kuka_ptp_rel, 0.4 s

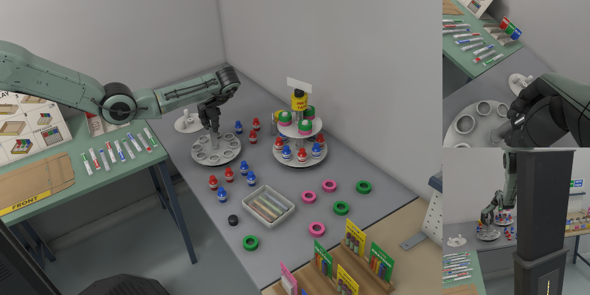R joints 20 41 49 37 -97 -99, 673 -92 140, -1 0 -100, 15 99 0, 17, tips 19 35 149, 31 72 150, 8 72 150, -13 49 79. Torso joints 797. Base. Camera 42 -989 893, 46 63 -62, 73 -67 -14

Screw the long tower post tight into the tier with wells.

PTP_REL {A1 0.36, A2 -12.04, A3 20.98, A4 -2.03, A5 10.65, A6 29.16}
GRIP(1.0)
SET_thumb({thumb_x 1.1, thumb_y 4.8, thumb_z -2.0})
SET_index({index_x -0.5, index_y -2.5, index_z -1.2})
SET_middle({middle_x 0.1, middle_y -4.0, middle_z -2.1})
SET_ring({ring_x 0.0, ring_y 0.1, ring_z -3.4})
